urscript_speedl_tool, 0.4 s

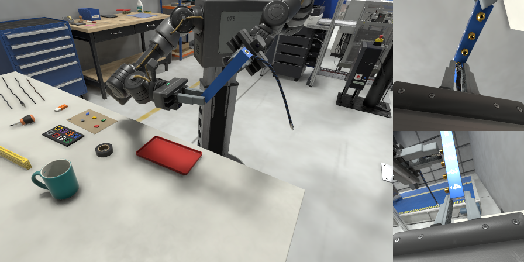R 25 260 525, 89 -9 -45, -45 4 -89, 24. L 99 168 522, -45 4 -89, 66 69 -30, 14. Camera 560, 2 57 82, 100 -3 0

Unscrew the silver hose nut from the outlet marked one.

speedl(in_tool([0.000, -0.001, 0.000, 0.00, 0.00, 0.00]), a=5) # right
rq_move(255) # right
speedl(in_tool([-0.002, 0.000, 0.001, 0.00, 0.00, -0.34]), a=5) # left
rq_move(255) # left
